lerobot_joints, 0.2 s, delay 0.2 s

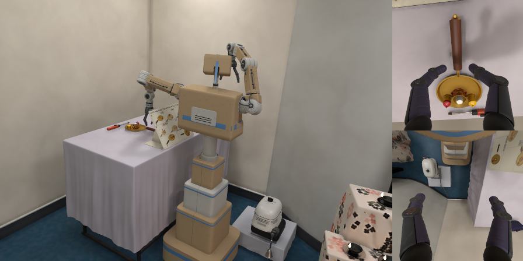R joints 160 -18 -131 49 15 105 156, 282 34 1421, 0 0 -100, 0 100 0, 126, tips 0 -74 146, 0 74 147. L joints 56 128 -88 114 -59 8 77, 49 615 996, 0 0 -100, -100 3 0, 44, tips 0 30 146, 0 -30 147. Torso joints 600. Base. Camera -1725 -909 1765, 81 49 -33, 53 -84 6
{"right_j1.pos": 160.2, "right_j2.pos": -17.6, "right_j3.pos": -131.4, "right_j4.pos": 49.3, "right_j5.pos": 15.4, "right_j6.pos": 105.0, "right_j7.pos": 155.7, "right_grip.pos": 100, "right_thumb_x.pos": 0.0, "right_thumb_y.pos": -74.4, "right_thumb_z.pos": 146.1, "right_index_x.pos": 0.0, "right_index_y.pos": 73.6, "right_index_z.pos": 146.7, "left_j1.pos": 56.4, "left_j2.pos": 127.7, "left_j3.pos": -88.0, "left_j4.pos": 114.1, "left_j5.pos": -58.8, "left_j6.pos": 8.1, "left_j7.pos": 77.3, "left_grip.pos": 35, "left_thumb_x.pos": 0.0, "left_thumb_y.pos": 30.5, "left_thumb_z.pos": 145.8, "left_index_x.pos": 0.0, "left_index_y.pos": -30.1, "left_index_z.pos": 146.9, "t1.pos": 600.1, "forward.pos": 0.0, "left.pos": 0.0, "turn_left.pos": 0.0}

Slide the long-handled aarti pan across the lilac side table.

{"right_j1.pos": 160.2, "right_j2.pos": -17.6, "right_j3.pos": -131.4, "right_j4.pos": 49.4, "right_j5.pos": 15.4, "right_j6.pos": 105.0, "right_j7.pos": 155.7, "right_grip.pos": 100, "right_thumb_x.pos": 0.0, "right_thumb_y.pos": -74.4, "right_thumb_z.pos": 146.1, "right_index_x.pos": 0.0, "right_index_y.pos": 73.6, "right_index_z.pos": 146.8, "left_j1.pos": 56.6, "left_j2.pos": 127.4, "left_j3.pos": -88.9, "left_j4.pos": 113.8, "left_j5.pos": -58.2, "left_j6.pos": 7.8, "left_j7.pos": 77.2, "left_grip.pos": 35, "left_thumb_x.pos": 0.0, "left_thumb_y.pos": 30.4, "left_thumb_z.pos": 145.8, "left_index_x.pos": 0.0, "left_index_y.pos": -30.2, "left_index_z.pos": 146.9, "t1.pos": 600.1, "forward.pos": 0.1, "left.pos": 0.1, "turn_left.pos": 0.0}
